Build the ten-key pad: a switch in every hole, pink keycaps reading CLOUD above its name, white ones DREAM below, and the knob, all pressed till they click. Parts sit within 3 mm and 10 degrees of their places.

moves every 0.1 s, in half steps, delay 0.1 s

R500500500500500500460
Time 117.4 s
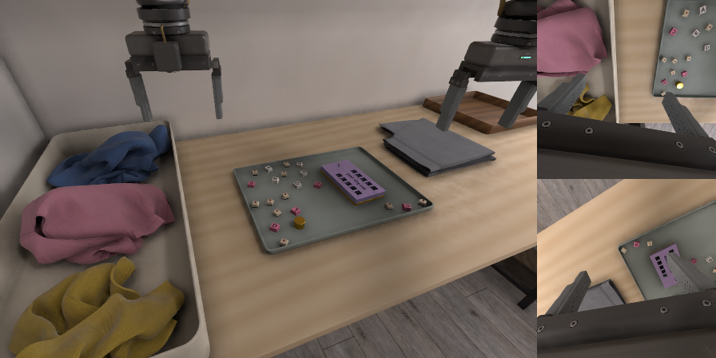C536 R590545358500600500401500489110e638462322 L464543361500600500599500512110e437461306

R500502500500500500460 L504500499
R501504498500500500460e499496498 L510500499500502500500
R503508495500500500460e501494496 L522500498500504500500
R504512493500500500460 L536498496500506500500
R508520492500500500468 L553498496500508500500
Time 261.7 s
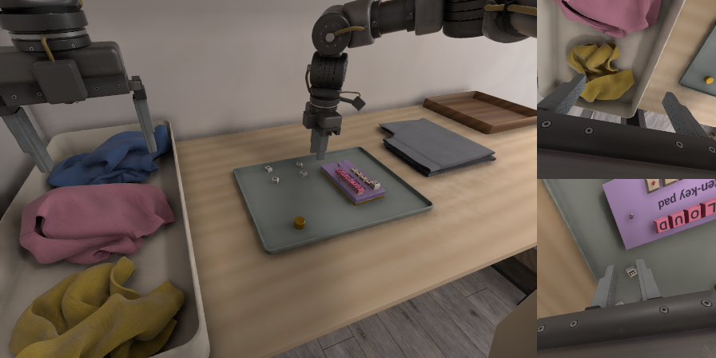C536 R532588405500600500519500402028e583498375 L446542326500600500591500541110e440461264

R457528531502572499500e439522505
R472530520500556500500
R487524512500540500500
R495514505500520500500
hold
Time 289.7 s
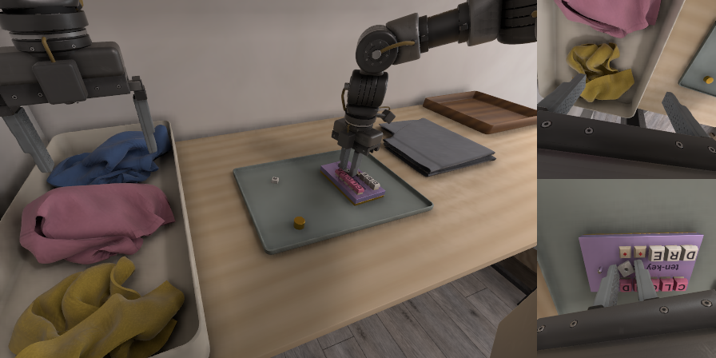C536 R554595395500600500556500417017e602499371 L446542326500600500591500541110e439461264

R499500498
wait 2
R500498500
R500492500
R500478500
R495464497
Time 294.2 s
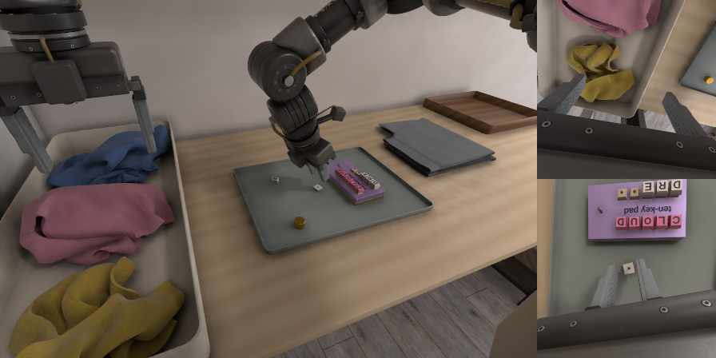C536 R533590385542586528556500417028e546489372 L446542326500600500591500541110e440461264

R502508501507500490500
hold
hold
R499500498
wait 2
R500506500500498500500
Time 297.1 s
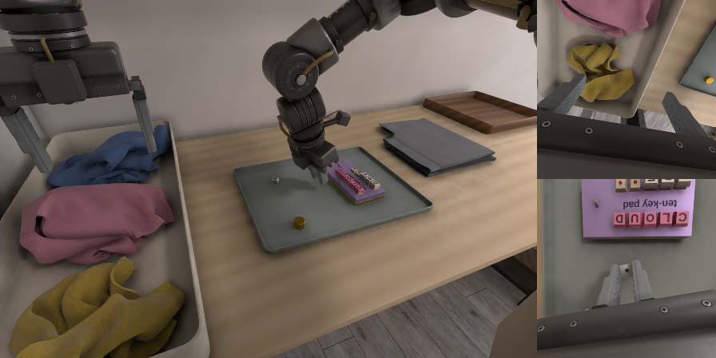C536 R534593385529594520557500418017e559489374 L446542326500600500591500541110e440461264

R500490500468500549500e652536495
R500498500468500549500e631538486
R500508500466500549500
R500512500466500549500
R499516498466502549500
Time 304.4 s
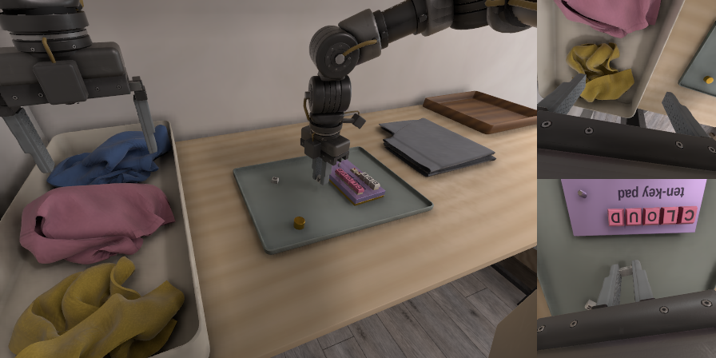C536 R534594385501600500555500417017e582494375 L446542326500600500591500541110e440461264

R498506499462500556500
R498506499464500556500
R498508501470500548500
R500514500477500538500
R500522500487500520500
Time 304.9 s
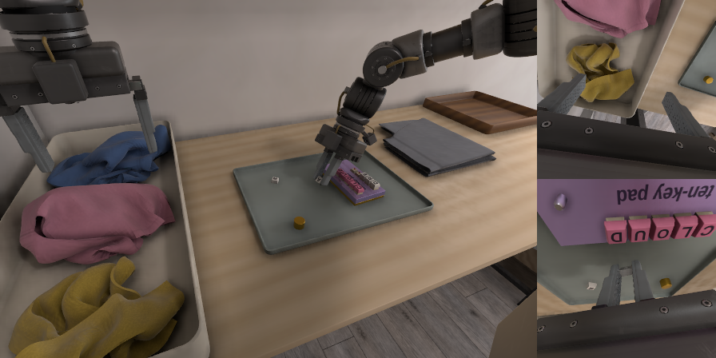C536 R533595385458586472556500417017e606504370 L446542326500600500591500541110e440461264

R499526498
R499520498
hold
R500502500
hold
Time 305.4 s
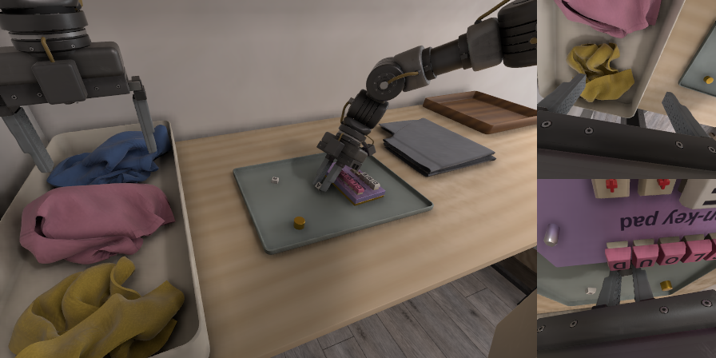C536 R533600385453583469556500417017e607507369 L446542326500600500591500541110e440461264

hold
hold
R499500498498500501510
hold
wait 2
R500492500
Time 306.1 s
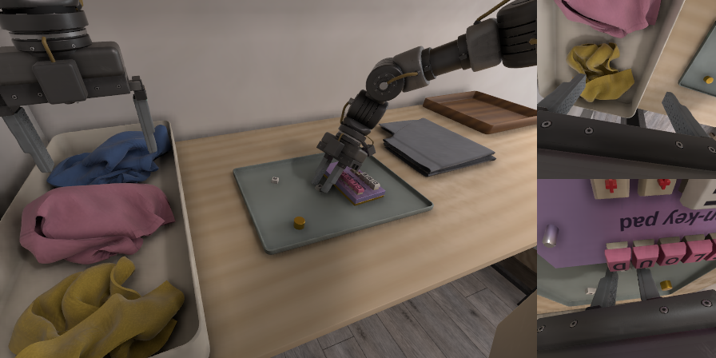C536 R533600384453582468556499417027e606507369 L446542326500600500591500541110e440461264

R500478500
R500472500506500492500
R502478499515500479500e490470503
R500488500523500464500
R502494499529500456500
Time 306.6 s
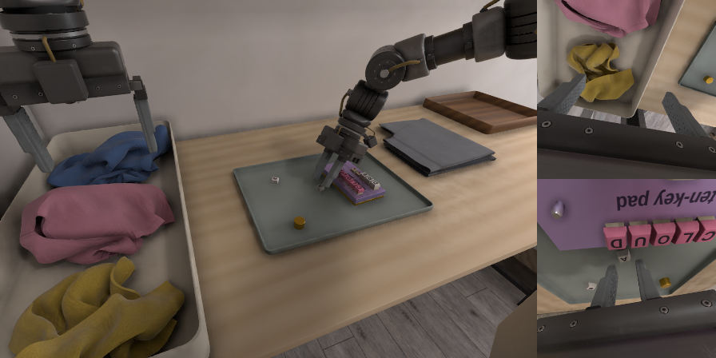C536 R534595385461588474555500417027e606504369 L446542326500600500591500541110e440461264

R502496501531500454500
R503496503529500455500
R503494503525500462500
R502494501519500472500
R502498499512500482500
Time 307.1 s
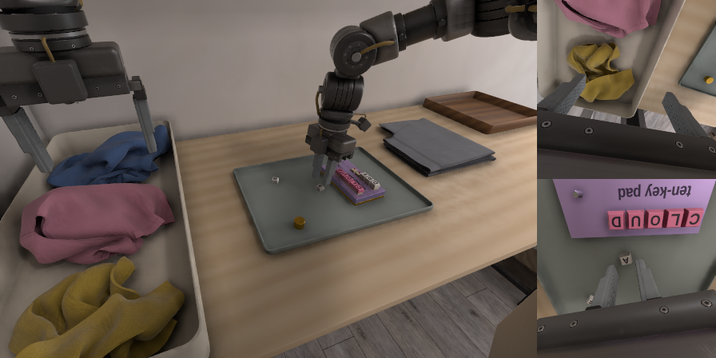C536 R534594385495600497555500417027e591497374 L446542326500600500591500541110e440461264

R502500499
hold
hold
hold
R499500498500512500500
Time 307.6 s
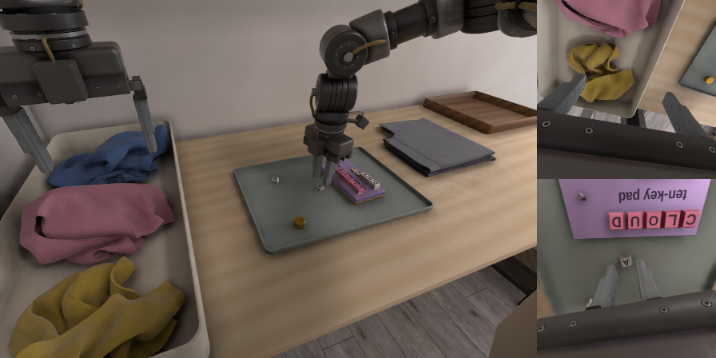C536 R535594385500600500555500417027e587496375 L446542326500600500591500541110e440461264

R499500498500528500500
R500500500500546500500
R499500502500560500500e498500501
R499500502500574500500
R498500501500580500500
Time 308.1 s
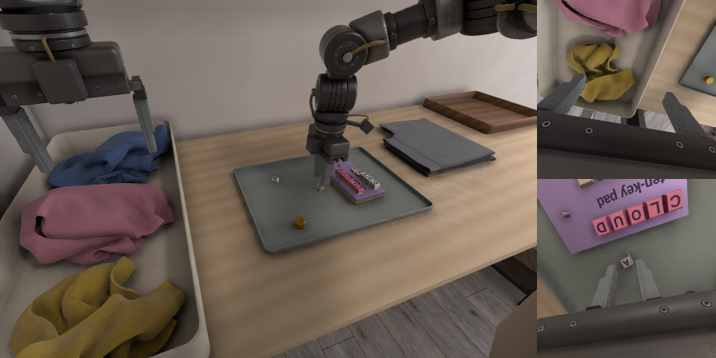C536 R534594385501600500523500403027e587497375 L446542326500600500591500541110e440461264

R500502500500584500500
R500502500500584500500
R500502500500584500500e506504500
R498500501501584502500
R500500500500576500500
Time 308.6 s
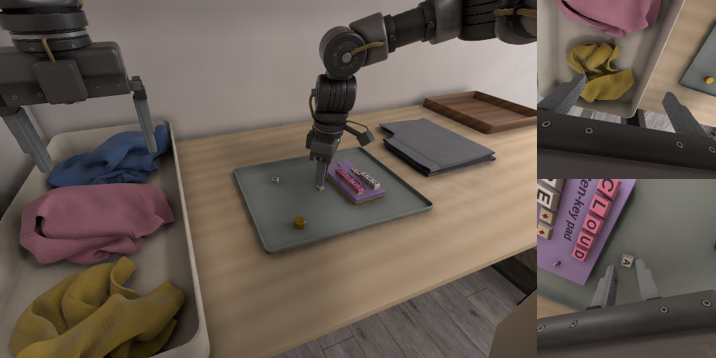C536 R534595386500600500453500412027e587499375 L446542326500600500591500541110e440461264

R500500500500566500500
R500502500500552500500
R500502500500536500500
R500500500500520500500
hold
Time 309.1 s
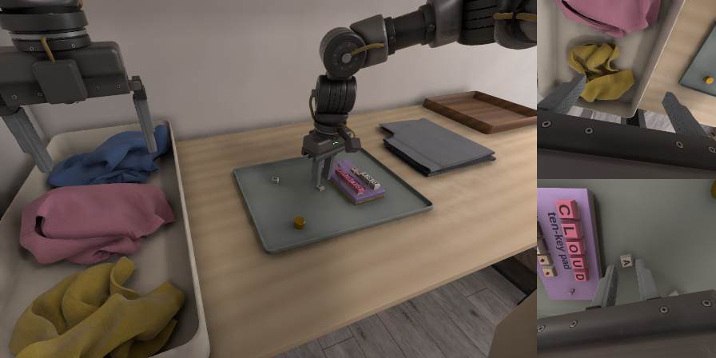C536 R534595386500600500418500443027e588500375 L446542326500600500591500541110e440461264

hold
hold
R499516498500496500500
R499530498e492510502
R499532498500496500500e490506503
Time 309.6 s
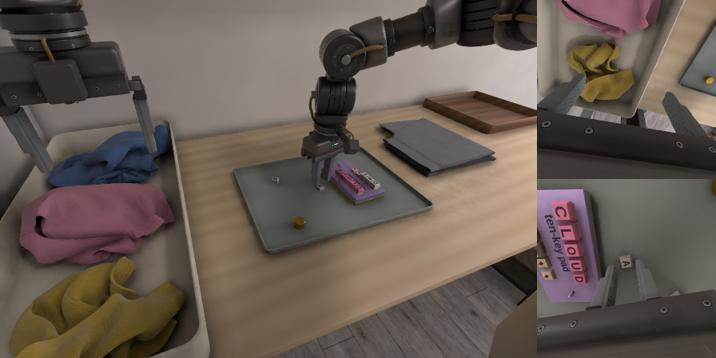C536 R534597386500600500418500443027e588501375 L446542326500600500591500541110e440461264

R498522501e494506502
R500512500
hold
R500500500500500500473
hold
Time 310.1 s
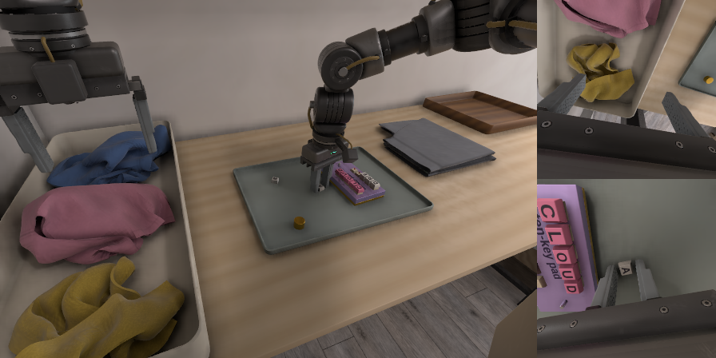C536 R534601386500600500419500442027e587503375 L446542326500600500591500541110e440461264

hold
hold
hold
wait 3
R502482499500502500500
R506464500500504500500
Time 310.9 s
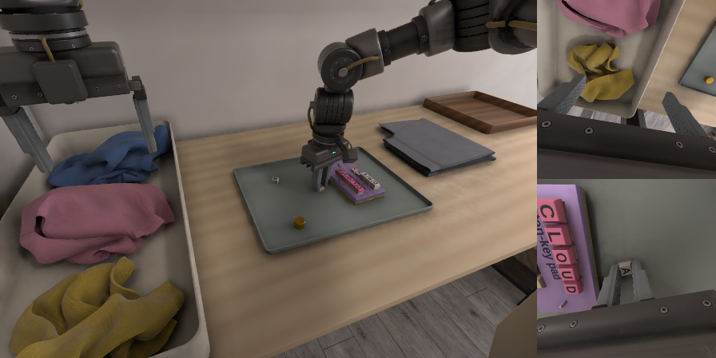C536 R534601386500600500419500442017e586503375 L446542326500600500591500541110e440461264

R523450506500508500500
R545446512500514500500
R572454521500520500500
R590468525500520500500
R591486526499518498500
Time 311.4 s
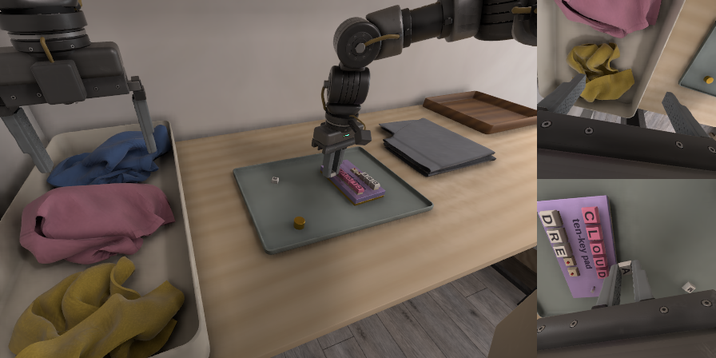C536 R543590388500600500413500450017e597499372 L446542326500600500591500541110e440461264

R579498523499516498500
R557510517499514498500e539502485
R536516511502510499500
R518512505
R506504500
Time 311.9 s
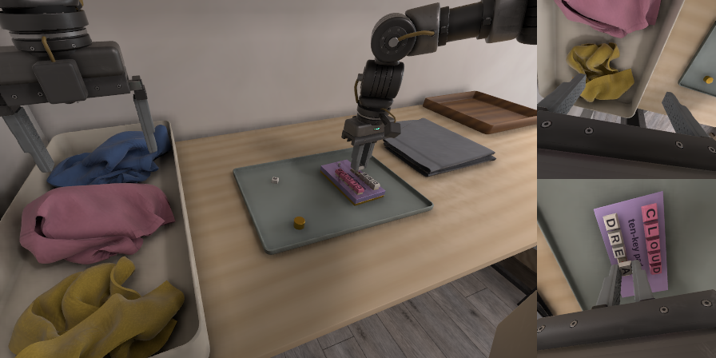C536 R560590393500600500408500462017e610500368 L446542326500600500591500541110e440461264

R500500500500500500500
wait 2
R498502499
R498508501
R500512500
R500514500
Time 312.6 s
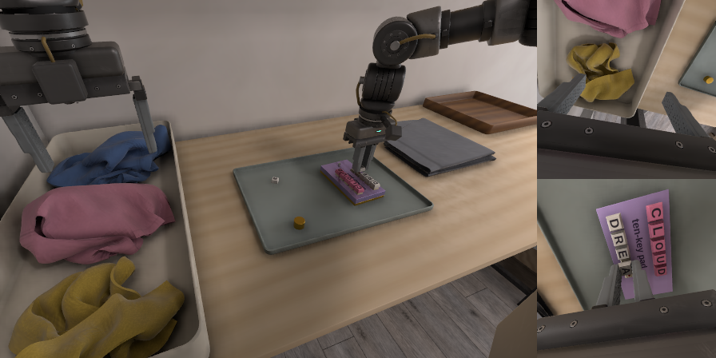C536 R561591393500600500407500462017e610500368 L446542326500600500591500541110e440461264

R500516500
R500518500
R500518500
R500524500
R502526499
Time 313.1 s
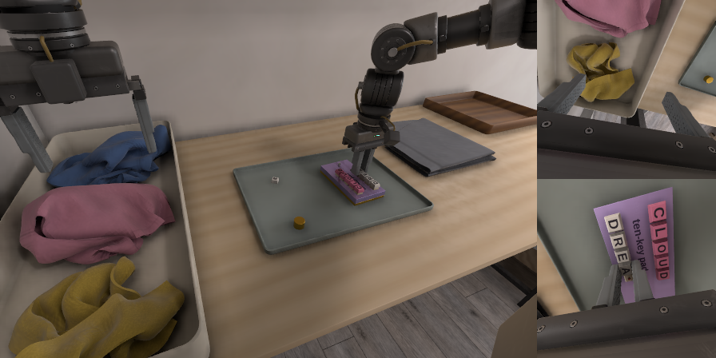C536 R561594393500600501407500462017e610501368 L446542326500600500591500541110e440461264

hold
hold
hold
R502510499
R502502499498500501511
R500500500
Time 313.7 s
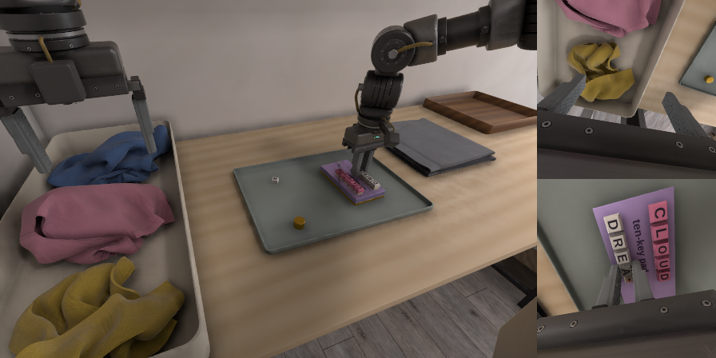C536 R561595393500600501407500462017e610502368 L446542326500600500591500541110e440461264

hold
hold
R499494496
R499480498500498500500
R492466500500494500500
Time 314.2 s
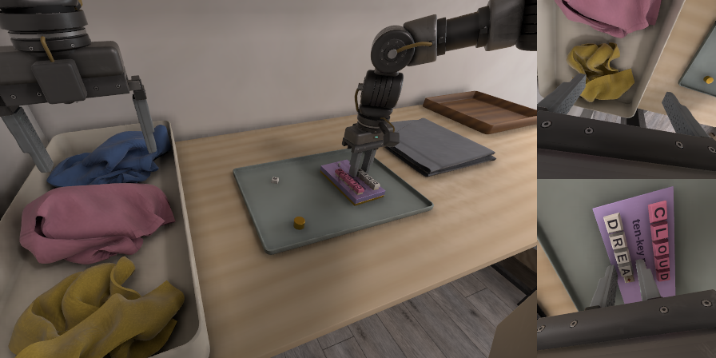C536 R560594393500600500407500462028e610501368 L446542326500600500591500541110e440461264

R463462500500480500500
R429468499500466500500
R402480499499456498500e413476531
R387490498499450498500e399474531
R382496500500448500500
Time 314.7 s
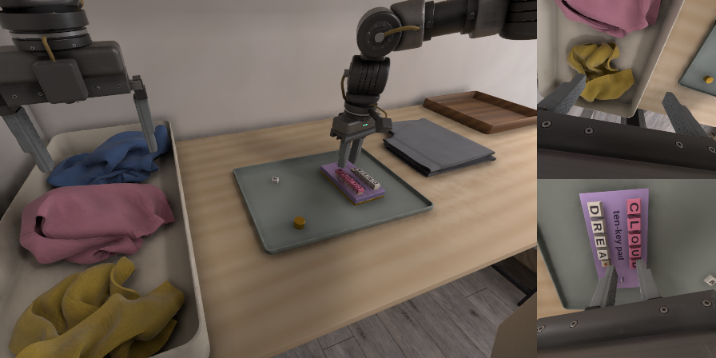C536 R549587393500600500417500444028e601498371 L446542326500600500591500541110e440461264

R383500498500448500500
R383502498500448500500
R385508497500448500500
R398518500501452502500
R415530499501458502500
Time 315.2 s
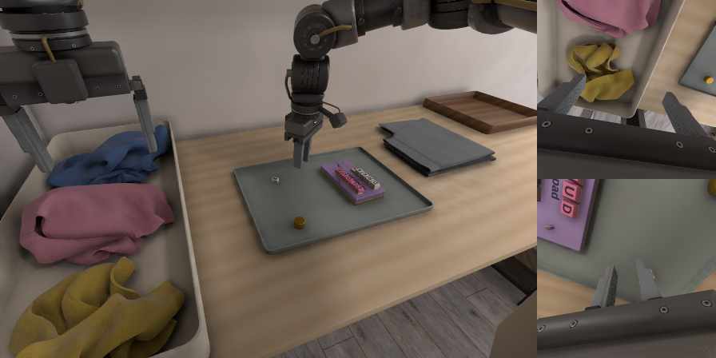C536 R519587393501600500450500413028e572495376 L446542326500600500591500541110e440461264

R446536499501470502500
R470534498500478500500
R489522499500488500500
hold
R500500500
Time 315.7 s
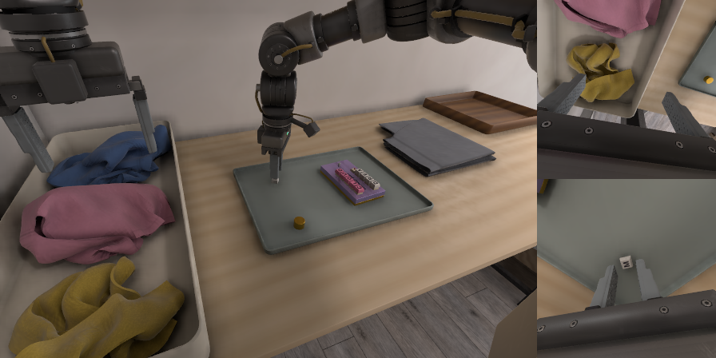C536 R506595393501600500474500403028e558499375 L446542326500600500591500541110e440461264

hold
hold
R500514500500498500500
R500528500
R500532500500498500500e494514502
R500524500e494508500
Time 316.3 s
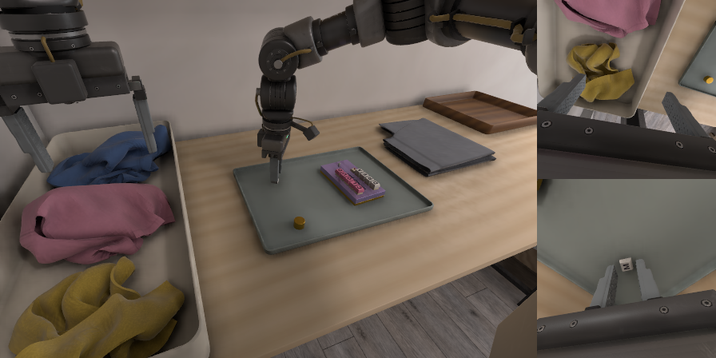C536 R506597393500600500475500403028e557501375 L446542326500600500591500541110e440461264

R500512500
hold
hold
R500500500500500500472
hold
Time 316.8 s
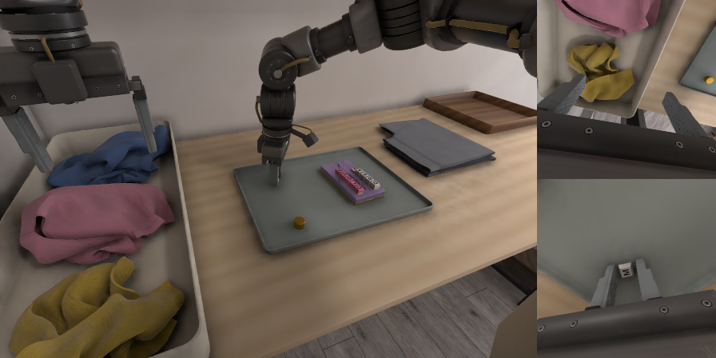C536 R506601393500600500476500403028e557502375 L446542326500600500591500541110e440461264

hold
R500500500
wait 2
R502484499500494500500
R504466499500484500500
R515450502501462502500
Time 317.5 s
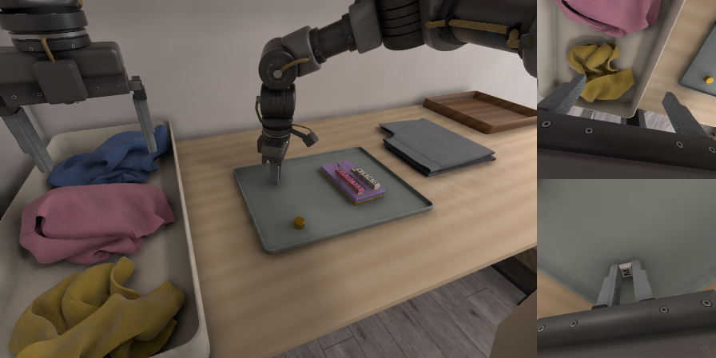C536 R506600393500600500477500403017e557501375 L446542326500600500591500541110e440461264

R530448502500442500500
R549452505500424500500
R566462504500416500500e562460499
R576476505500412500500e570478499
R581486506500412500500e576490497
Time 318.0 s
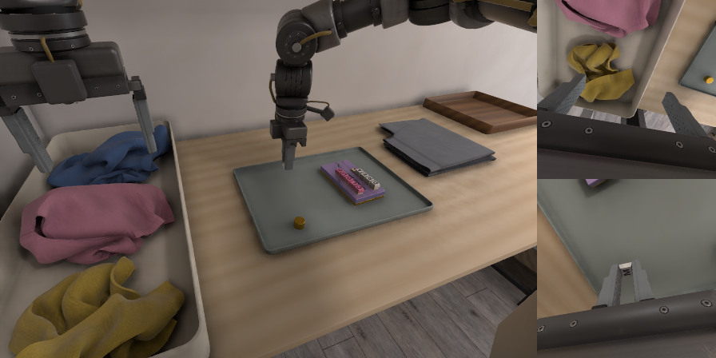C536 R515588394500600500528500404017e567492375 L446542326500600500591500541110e440461264

R583494508500410500500e576498495
R583496508500410500500e577506493
R583500508501412498500e576510491
R583500508502410499500
R583500508500410500500
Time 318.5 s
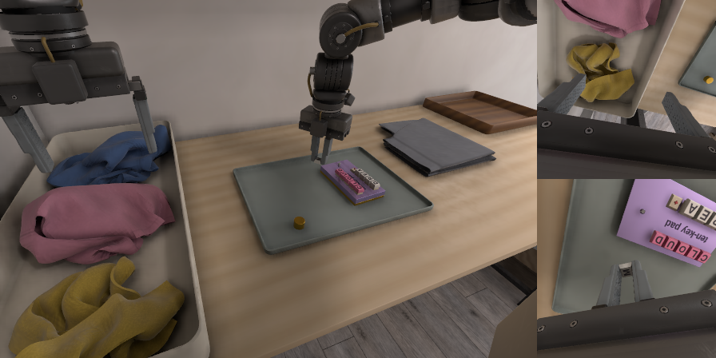C536 R536587396500600500587500451017e587492374 L446542326500600500591500541110e440461264

R581502506500412500500e570512482
R573506507500420500500e560516483
R564512505499430498500
R547516503499444498500
R528518503502460499500
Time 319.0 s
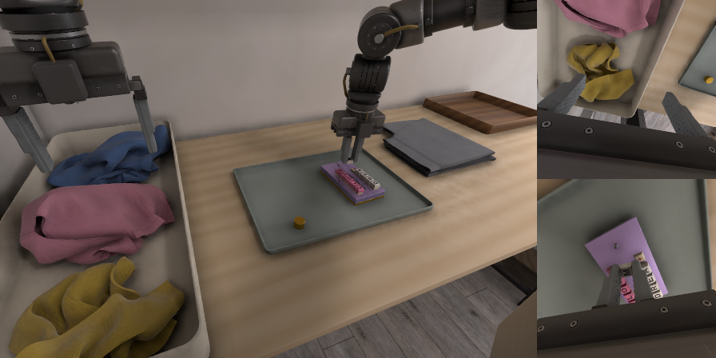C536 R555588397500600500598500520017e603494370 L446542326500600500591500541110e440461264

R513512501502480499500
R504504499500492500500
hold
hold
R498504501
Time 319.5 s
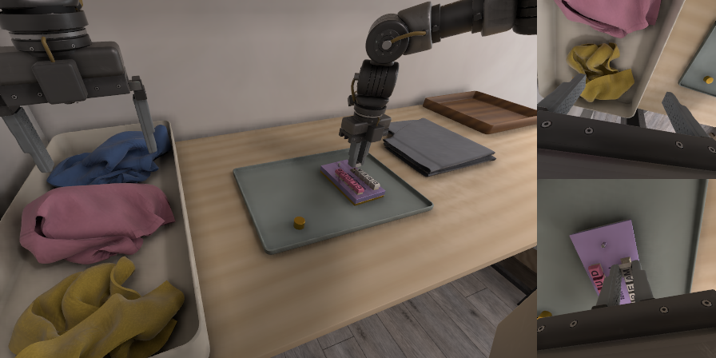C536 R559590398500600500592500538017e606496369 L446542326500600500591500541110e440461264

R499508502
R500512500e502514501
R500514500e504518501
R502518499
R500520500
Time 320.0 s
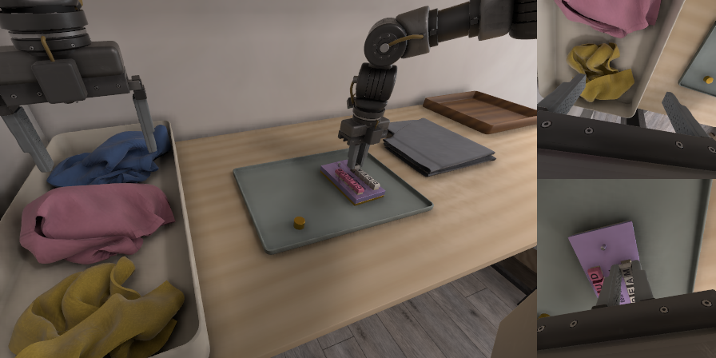C536 R559592398500600500593500538017e606498369 L446542326500600500591500541110e439460264

R500518500
R500522500
R500524500
hold
hold
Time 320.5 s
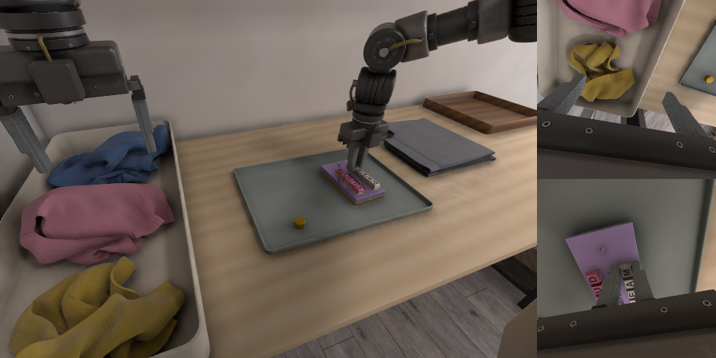C536 R559594398500600501593499538017e605499370 L446542325500600500591500541110e439461264

hold
hold
R502510499
R502502499498500501512
R500500500
hold
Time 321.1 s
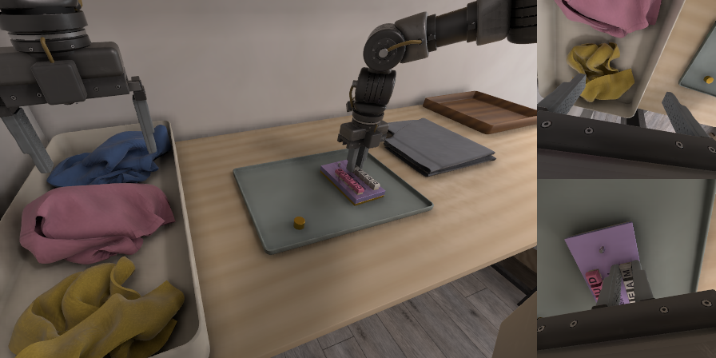C536 R559594398500600500592500538017e606499370 L446543326500600500591500541110e439461264

hold
R499496498500500500504
R499482498
R494468493
R478462475
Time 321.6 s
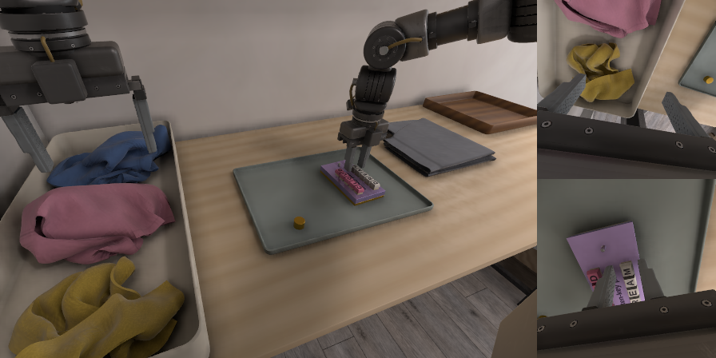C536 R559592398500600500593500538033e606499370 L446542326500600500591500541110e439461264

R457468452
R440478434
R431488424
R425496419e447488517
R425500419e436486518
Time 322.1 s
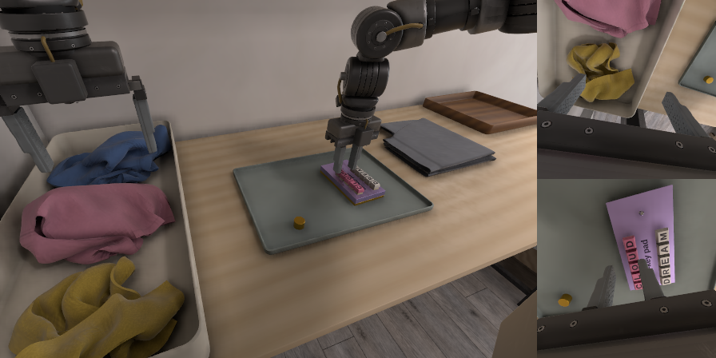C536 R546586384500600500593500538033e602496371 L446542326500600500591500541110e439461264

R427500419
R429500418
R427504419
R428510421
R437522431
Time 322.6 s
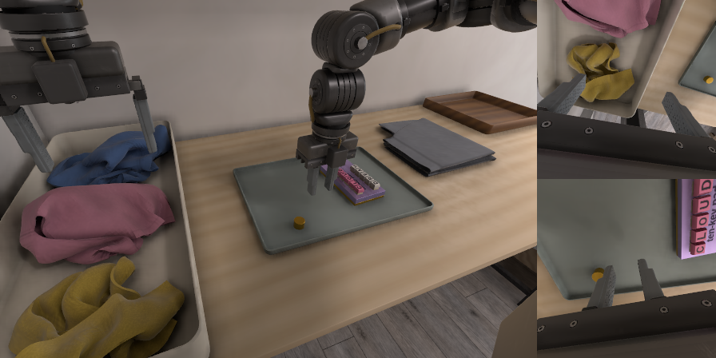C536 R528587364500600500593500538033e584494375 L446542326500600500591500541110e439461264

R446530442e420512504
R466534462
R481532478
R493520491
hold
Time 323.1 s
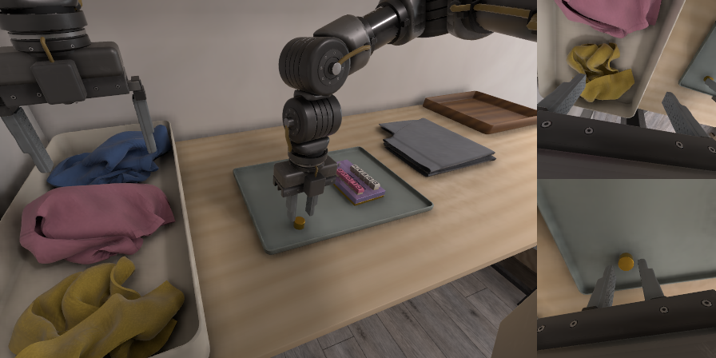C536 R518594353500600500593500538033e567498376 L446542326500600500591500541110e439461264

hold
hold
R500512500
R501524502
R501528502
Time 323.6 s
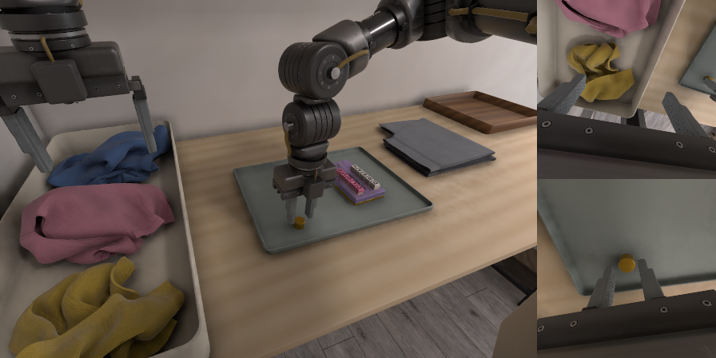C536 R518596353500600500592500538033e566499376 L446542326500600500591500541110e439461264

R501524502
hold
hold
hold
R500500500500500500467
hold
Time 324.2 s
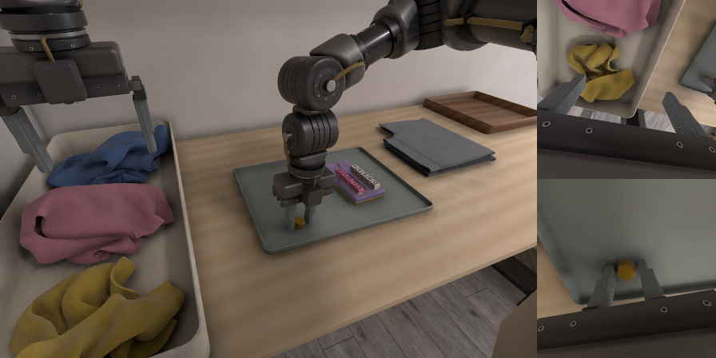C536 R518600353500600500592500538033e566502376 L446542326500600500591500541110e439461264

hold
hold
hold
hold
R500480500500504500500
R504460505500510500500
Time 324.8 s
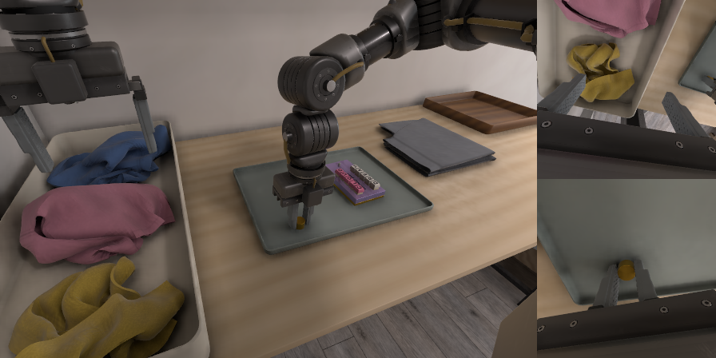C536 R518600353500600500593500538023e566502376 L446542326500600500591500541110e439461264

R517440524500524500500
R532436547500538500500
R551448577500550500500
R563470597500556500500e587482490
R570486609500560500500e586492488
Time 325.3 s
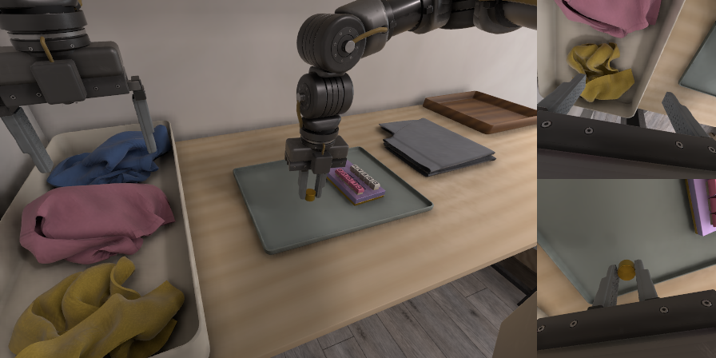C536 R525587365500600500600500509024e577495376 L446542326500600500591500541110e439461264

R568496610500560500500
R570500609501558498500
R569502605501556498500
R563504597502552499500
R555510586502546499500
